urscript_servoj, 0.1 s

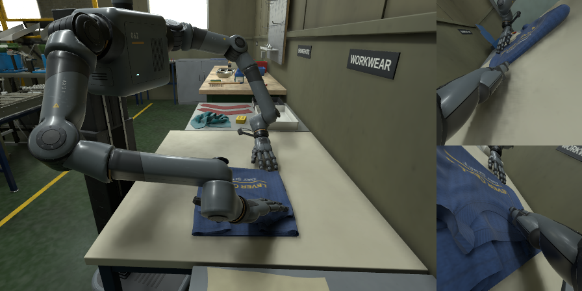R joints 13 43 -30 89 83 -43 -61, 547 -200 781, 17 15 -97, 42 88 21, 28, tips 58 103 74, 33 143 96, 6 153 102, -22 144 97. L joints 67 57 -117 76 -151 -31 -137, 488 190 766, 11 -26 -96, -37 88 -28, 27, tips 58 -103 74, 33 -140 100, 6 -153 101, -22 -144 97. Torso joints 732. Base. Camera 639 -751 1268, -31 87 -39, 94 34 -1
servoj([0.2326, 0.7464, -0.5320, 1.5458, 1.4444, -0.7583, -1.0587]) # right
rq_move(180) # right
set_thumb([0.058, 0.103, 0.074]) # right
set_index([0.033, 0.143, 0.096]) # right
set_middle([0.006, 0.153, 0.102]) # right
set_ring([-0.022, 0.144, 0.097]) # right
servoj([1.1615, 0.9902, -2.0339, 1.3286, -2.6372, -0.5362, -2.3943]) # left
rq_move(183) # left
set_thumb([0.058, -0.103, 0.074]) # left
set_index([0.033, -0.140, 0.100]) # left
set_middle([0.006, -0.153, 0.101]) # left
set_ring([-0.022, -0.144, 0.097]) # left
set_torso([0.732])
set_base([0.000, 0.000, 0.0000])

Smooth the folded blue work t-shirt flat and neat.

servoj([0.2464, 0.7483, -0.5165, 1.5087, 1.4801, -0.7777, -1.0984]) # right
rq_move(181) # right
set_index([0.033, 0.142, 0.097]) # right
set_middle([0.006, 0.152, 0.102]) # right
servoj([1.1695, 0.9827, -2.0436, 1.3280, -2.6404, -0.5251, -2.3826]) # left
rq_move(193) # left
set_index([0.033, -0.140, 0.099]) # left
set_middle([0.006, -0.148, 0.106]) # left
set_base([0.000, 0.000, 0.0005])
